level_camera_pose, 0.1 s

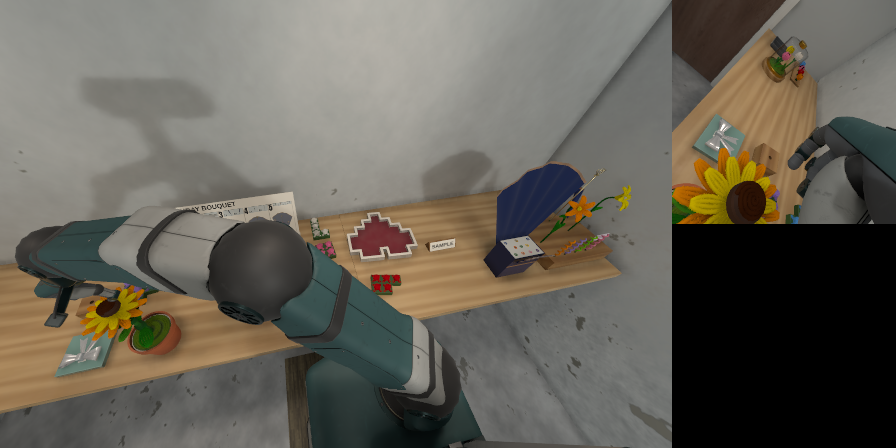R -525 498 222, 0 99 15, -100 0 3, 44, tips 14 8 115, 15 90 116, 7 43 74. Base. Head -12 49. Camera 797, 0 75 66, 100 0 0
R369624306500599515400500503044t500500500i500500500m500500500 B500500500 E500500

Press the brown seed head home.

R375616304500599515400500503041t500501500i500495500m500500499
